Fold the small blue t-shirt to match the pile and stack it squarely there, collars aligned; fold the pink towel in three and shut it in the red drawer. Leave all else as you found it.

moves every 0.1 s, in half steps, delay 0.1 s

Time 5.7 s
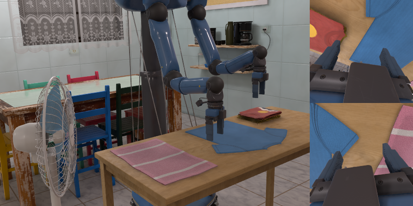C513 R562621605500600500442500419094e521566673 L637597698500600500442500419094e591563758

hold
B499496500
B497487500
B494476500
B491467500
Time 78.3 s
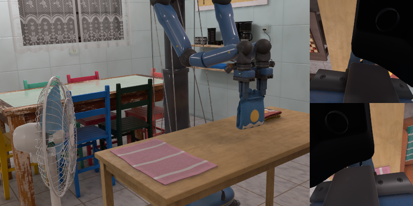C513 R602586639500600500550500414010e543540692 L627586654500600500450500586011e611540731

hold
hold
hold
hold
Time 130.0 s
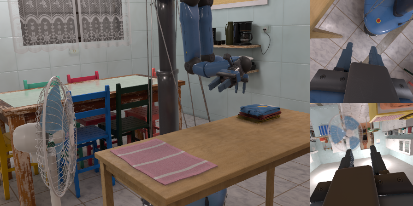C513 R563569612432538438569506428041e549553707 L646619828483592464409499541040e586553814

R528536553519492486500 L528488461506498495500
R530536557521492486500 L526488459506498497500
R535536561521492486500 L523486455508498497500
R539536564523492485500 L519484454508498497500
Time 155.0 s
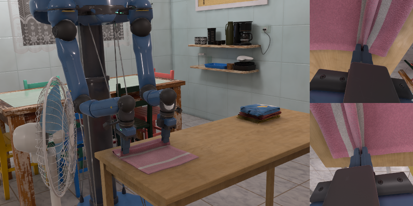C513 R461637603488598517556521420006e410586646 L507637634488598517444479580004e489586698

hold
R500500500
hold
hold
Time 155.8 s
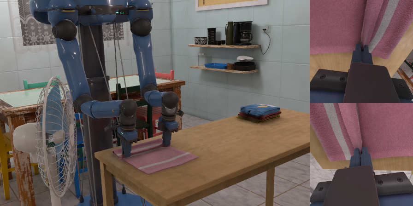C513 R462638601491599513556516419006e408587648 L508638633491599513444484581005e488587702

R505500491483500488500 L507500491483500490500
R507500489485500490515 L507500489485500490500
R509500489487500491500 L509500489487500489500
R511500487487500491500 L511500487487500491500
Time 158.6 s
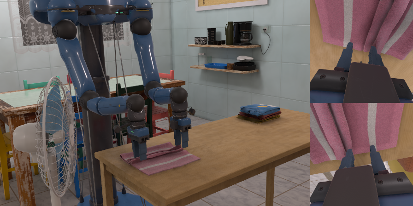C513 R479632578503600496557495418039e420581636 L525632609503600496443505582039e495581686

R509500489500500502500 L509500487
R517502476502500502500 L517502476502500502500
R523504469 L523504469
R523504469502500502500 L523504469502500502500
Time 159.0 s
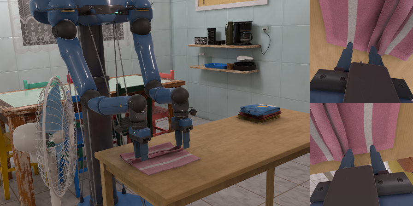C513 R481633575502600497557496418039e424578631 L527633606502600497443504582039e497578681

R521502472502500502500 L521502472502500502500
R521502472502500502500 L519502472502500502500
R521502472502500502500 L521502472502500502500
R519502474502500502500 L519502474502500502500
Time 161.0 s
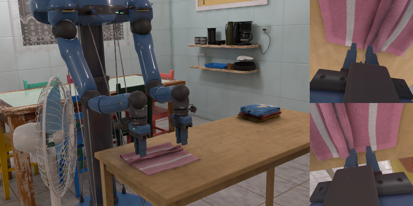C513 R478629581501600500557499418023e420581637 L523629610500600500443500582023e495581686

R474502541 L470502536
R474504541498500498497 L470504536498500498496
R472506541498500498500 L470506536
R473508543498500498496 L468508538498500498497
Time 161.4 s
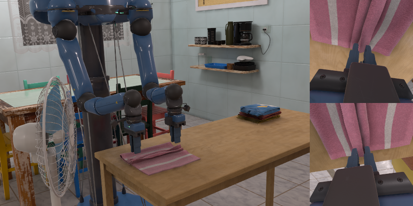C513 R473630590501600498557497418016e412586645 L517630618501600498443502582015e490585695

R473510543498500498500 L466510538498500498500
R472510541498500498500 L468510538498500498500
R483508526 L483506524498500498500
L495504507
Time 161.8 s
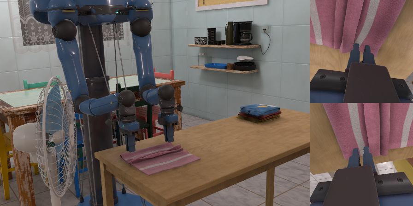C513 R467632599503600496557495418012e405588652 L510632626503600496443505582012e486588704

L500502498
hold
R500500500
hold
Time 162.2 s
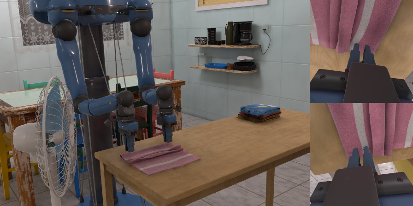C513 R467632599503600496557495418012e405588652 L510632626503600496443505582012e486588704

R498498504 L500498502
L500498502
hold
hold
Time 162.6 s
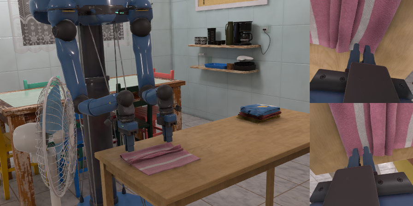C513 R467632600503600496557495418012e405588652 L510632626503600496443505582012e486588704

R504512496498500498495 L504512496498500498495
R505522493494500497500 L505522491496500496500
R505526491494500497500 L507526491494500497500
R505524491496500496500 L505524491494500497500
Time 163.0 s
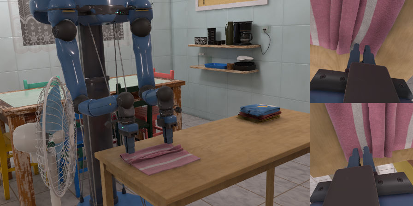C513 R467635599504600493557492418012e404589653 L511635625505600494443508582005e486588705

R505520493496500496500 L505520493496500496500
R504516496496500496500 L504516496
R502512498 L502510498
R500508500 L500508498
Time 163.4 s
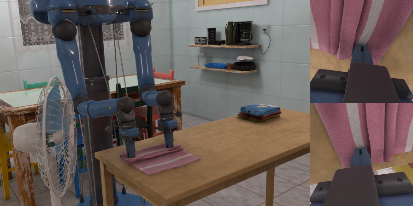C513 R468640597506599491557489418004e403589653 L512639624506599491443511582005e486588705

R500506500 L500506498498500500497
R500506500 L500506500
L500506500500500500500
L500506500500500500509
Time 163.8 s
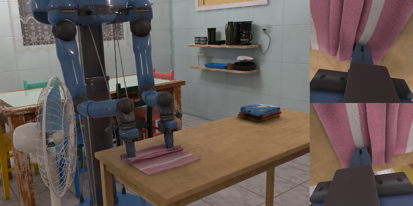C513 R468640597507599490556488418004e403589653 L512640623506599490443512582005e486588705

hold
hold
hold
L500506500502500500500
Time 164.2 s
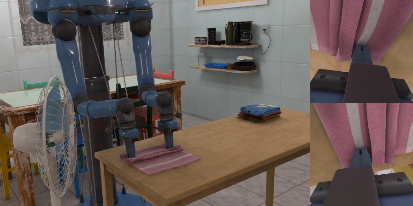C513 R468640597507599490556488418004e403589653 L512640623506599490443512582003e486588706

hold
hold
R498506502504500504508 L498504504504500504509
R497506506509500505514 L497504506507500505515
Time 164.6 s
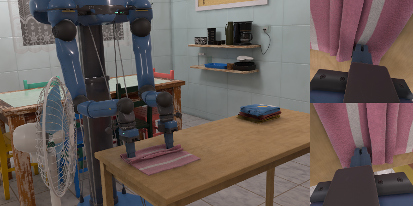C513 R468640597506599491557490418004e404589653 L511640623506599491443510582011e486588705

R495506507509500505500 L495506509507500505500
R493506509504500504521 L493506509506500503507
R493506509504500504500 L493506509504500504500
R493506511504500504507 L493506511504500504508
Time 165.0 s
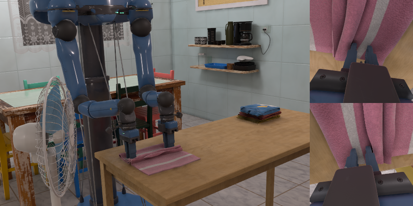C513 R468640598504600495557493418024e405588652 L511640624504600495443506582023e486588704

R493506509 L495506511
R493506509502500502508 L495506509502500502507
R493506509 L495506509
R493506509502500502507 L495506511502500502508
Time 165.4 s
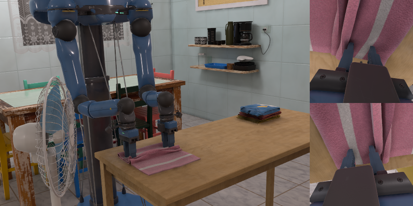C513 R467640600503600496557495418037e404589653 L510640626502600496443504582036e486588705

R493506509 L493506511
R493506509502500502508 L493506509502500500507
R493506509 L495506509
R493506509502500502507 L495506509502500502508
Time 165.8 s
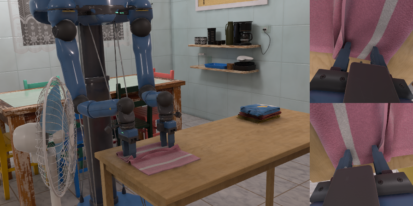C513 R466640601502600497557497418049e403589653 L509640627502600497443504582048e486588706

R493506509 L495506509
R493506509502500502508 L495506511502500500507
R493506509 L493506511
R493506509500500500508 L493506511502500500508
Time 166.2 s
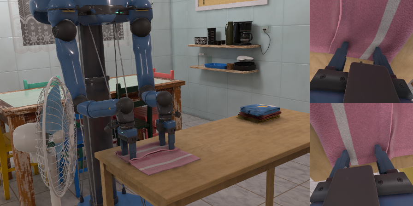C513 R465640602501600498557498418062e403589654 L508640628502600498443503582061e485588707

R493506509 L495506509502500502500
R493506509500500502507 L495506509502500502507
R495506509502500502500 L495506511
R495506507502500500508 L495506511500500500508
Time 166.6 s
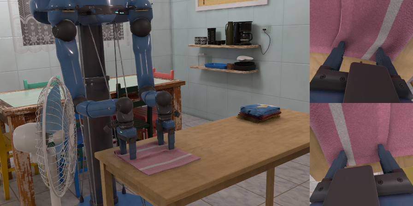C513 R464640604501600498557498418074e402589655 L507640630501600498443502582074e485589707

R493506507 L495506509
R493506509500500500507 L495506509502500500508
R493506509 L495506509
R493506509500500502507 L495506509500500500507
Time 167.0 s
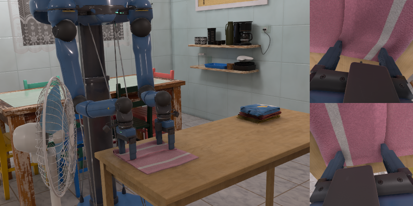C513 R463640605501600498557498418087e400589656 L506640631501600499443502582087e485589708

R493506509 L495504511
R495506509 L495506511
L495506507
R496504502
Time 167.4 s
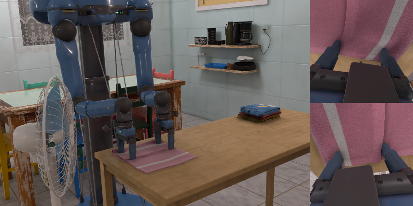C513 R462640606501600499557499418093e400589656 L505640632501600498443502582093e484589710

hold
hold
R498494500 L500494502
R498484500 L500484502502500502500
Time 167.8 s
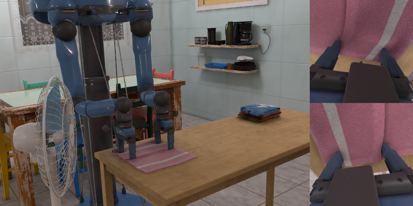C513 R462639606500600499557499418094e400589657 L505639632501600499443501582094e484589710

R502478498 L502478498
R505476493500500500490 L505476493500500500490
R512476481502500500500 L512476485
R521476468502500500466 L523476471500500500466
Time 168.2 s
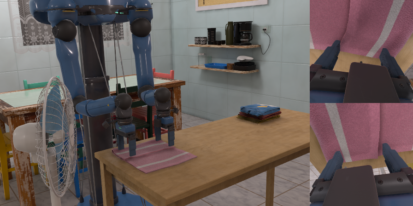C513 R463635604501600499557499418094e402589655 L507634631501600499443501582094e485589707

R534478448 L535478456
R543480433500500502461 L544480445502500502462
R548486426 L549488438
R546496426500500500483 L551496436500500500484
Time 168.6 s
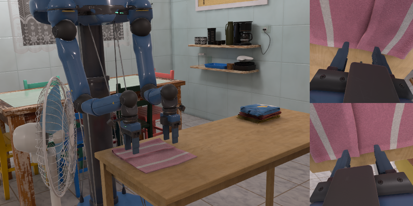C513 R473630589500600500557500418041e414585643 L517630618499600501443499582040e491584694

R541500433 L546498441
R536498442 L541498449
R531500452 L534500458
R526502459 L528502463
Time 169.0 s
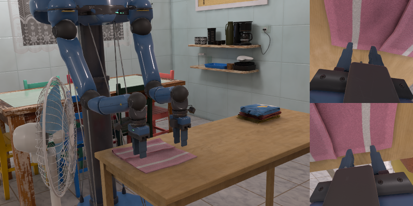C513 R480631578500600500557500418040e423579633 L525630608500600500443499582040e497578682

R522506465 L527506467
R521510468 L523510471
R515512474 L518514478
R510512481 L512514485
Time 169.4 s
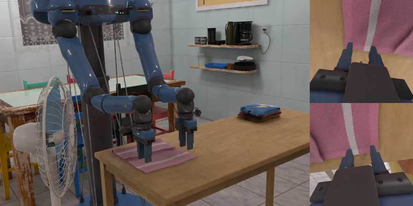C513 R485633570500600500557500418040e428574627 L530633601500600500443500582040e500574675

R505508491 L507508493
L502500498
hold
hold
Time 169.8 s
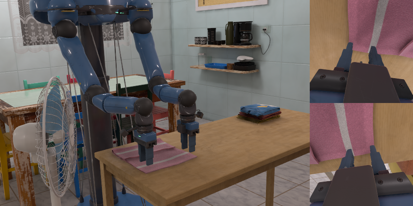C513 R485634569500600500557500418040e429573626 L531634600500600500443500582040e501573674

hold
hold
R502500498 L500500498
R502500498
L500500500
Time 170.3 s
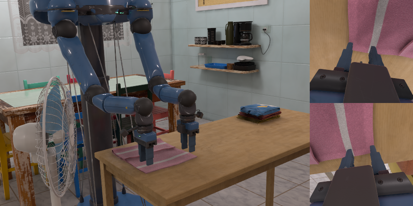C513 R486634569500600500557500418040e429573626 L531634600500600500443500582040e501573674

R500500500
hold
L500500500
R502506500 L502506498
R504516496 L504514496
R505522493 L506520495
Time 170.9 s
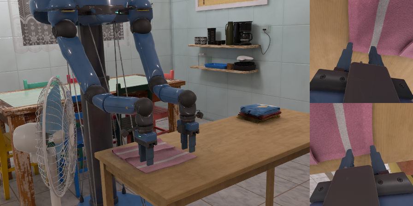C513 R486635569500600500557500418040e430572625 L531635600500600500443500582040e501572673

R505522493 L506522495
R505518493 L504520496
R504514496 L504516496
R502512498 L502512498
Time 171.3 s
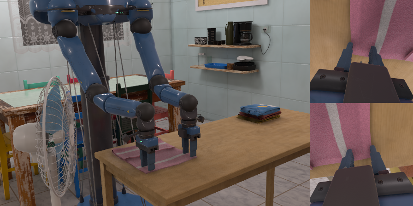C513 R487640567500600500557500418040e431570623 L532640598500600500443500582040e502570672

R500508500 L500508500
R500506500500500500497 L500506500500500500497
R500508500500500500496
R500506500500500500509 L500506500
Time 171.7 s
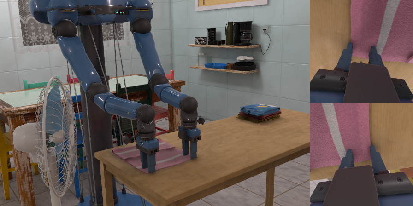C513 R487641567500600500557500418040e432570623 L532641598500600500443500582040e502570671

L500508500500500500496
L500506500500500500509
hold
hold
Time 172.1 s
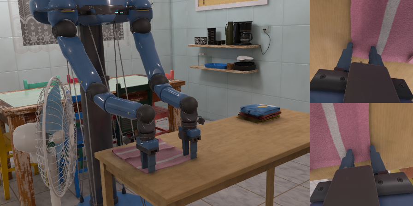C513 R487641567500600500557500418039e432570623 L532641598500600500443500582038e502570671

hold
hold
R498508502500500500495 L498506502500500500495
R498508502500500500490 L498506502500500500490
R496506504502500500490 L496506504502500500490
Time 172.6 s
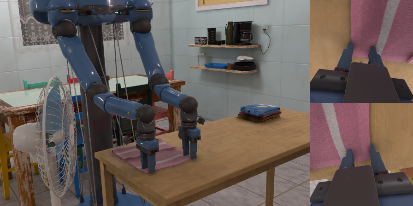C513 R487641567500600499557499418037e432570623 L532641598500600500443500582038e502570671

R497506506 L497506506
R496508504500500500497 L496506504500500500497
R495508507500500502492 L497506506500500500492
L497506506
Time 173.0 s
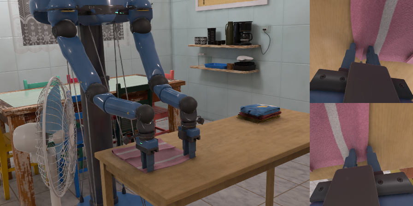C513 R487641568500600500557500418021e431571624 L532641599500600500443500582023e502571672

R496508504500500500497 L497506506
R495508507 L496506504500500502497
R495508507500500500495 L496506504500500502492
L497506506
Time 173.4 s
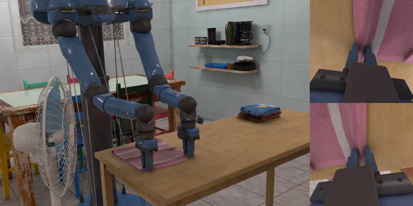C513 R486641569500600499557499418014e430572625 L531641600500600499443500582013e501572673

R496508504502500500493 L497506506502500500494
R495508509 L495508509
R493508509500500502500 L495508509
L495506509
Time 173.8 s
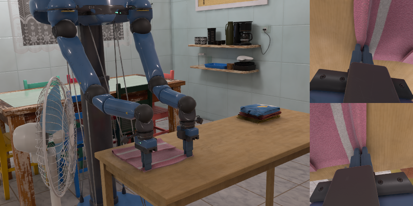C513 R486641570500600499557499418006e429573626 L531641601500600500443500582006e501573675

hold
R496508504502500500490
hold
hold
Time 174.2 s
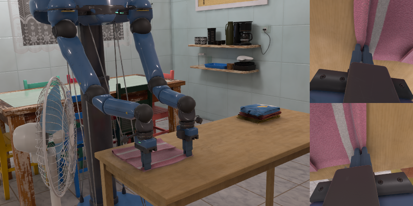C513 R486641570501600499557499418005e429573626 L530641601500600500443500582006e500573675

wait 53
R496496504498500500500 L498496502498500498500
R496484504496500498500 L498484502496500496500
R496474504496500496500 L496474504496500496490
R495468507493500495500 L495470507494500497500
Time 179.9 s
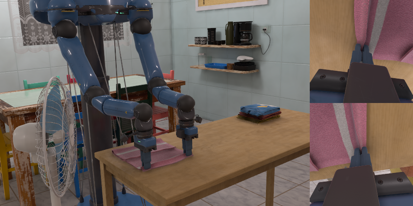C513 R485638571502600497556497418005e427575628 L530638602502600497443503582006e499575678

R493466509491500495500 L493470509493500495500
R491466511491498495500 L493468511493500493500
R489466513491498495500 L491466513491500493500
R486464518491500495500 L488464517489500495500
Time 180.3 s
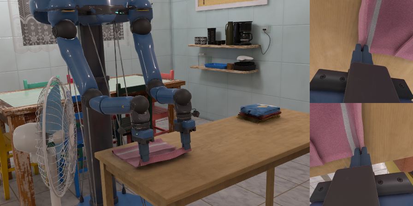C513 R484631572506599492557490418005e422579634 L529632604506600492443510582005e496579684

R485464524491500493500 L484464522489500493500
R481464530491500493500 L483466526491500493500
R477466533489500493500 L479468530491500493500
R474468537489500493500 L475470533489500493500
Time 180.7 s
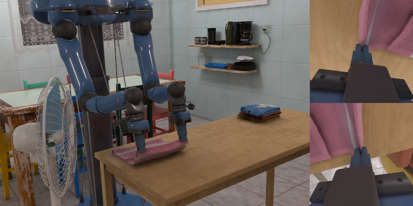C513 R480623578511598485556481419005e415584641 L525624609511598485444519581005e492584692

R470474540489500491500 L472474537487500491500
R469478544487500491500 L470478542489500491500
R469482548487500491500 L471484544489500491500
R467488548489500491500 L469488544487500491500
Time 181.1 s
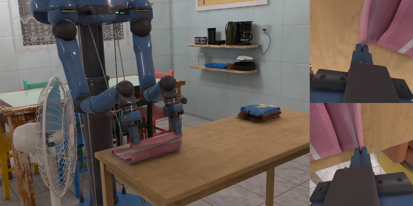C513 R472617589518595475554469422005e405588652 L518618618518595475446531578004e486588705

R465494548489500493500 L469494544487500491500
R465500548487500493500 L469500544489500491500
R469508546487500491500 L469508544489500493500
R469514546489500491500 L470514542487500491500
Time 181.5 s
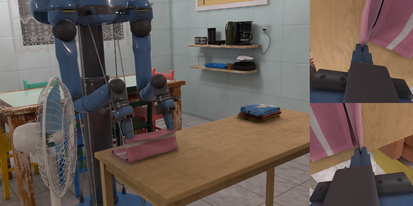C513 R465617599523591466552459425005e391590664 L511618628523591467448541575004e481590722

R470520542489500491500 L472518537487500491500
R474524537489500491500 L476520535489500493500
R478526535489500493500 L479526530489500493500
R479530530489500493500 L481530526489500493500
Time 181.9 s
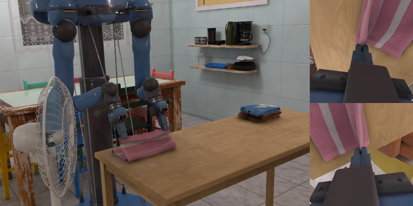C513 R459622608528587459549450429005e376588673 L506622636529587459450550571004e479589737

R483532524489500493500 L484530522489500493500
R486534520489500493500 L486532520489500493500
R490532515491500493500 L490532515491502493500
R491532511491500493500 L493530511491502493500
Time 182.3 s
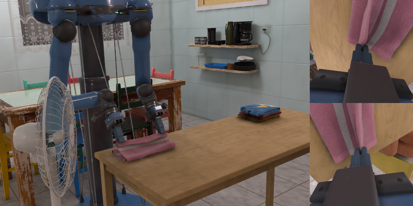C513 R456629612533582452546442433005e366586676 L503629640533582453454558567004e479587748

R493532509491500495500 L495530507491500495500
R495530507493500495500 L494528505491500495500
R496526504495500494500 L496524504493500495500
R498522502496500496500 L498520504496500496500
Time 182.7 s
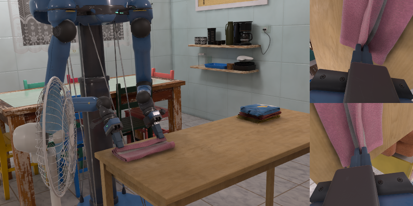C513 R455635614536578449544438436005e361584677 L502635641536578448456563564004e480586752

R500514502496500498500 L500512500
hold
R500500500
L500500500
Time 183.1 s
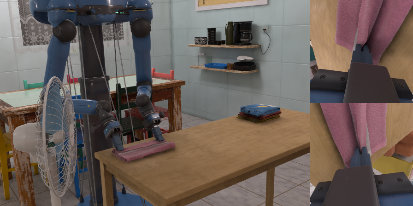C513 R455637614536576447543436437005e360584677 L502637642536577447456564563004e480586752

hold
R500498500502500500517 L500500500500500500517
R498496500507500505500 L500496502506500503500
R498494502513500509522 L498492502513500509522
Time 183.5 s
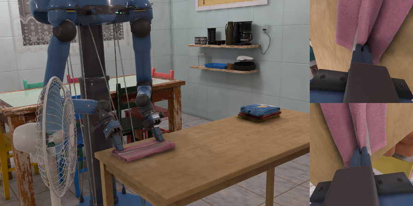C513 R454637614535579450545439435005e361584677 L501637642535579450455561565015e480586752

R498492502515500510500 L498490502515500510500
R500488500517500512500 L500490502517500512500
R500488500520500514500 L500488500520500514500
R500486500520500514500 L500486500522500514500
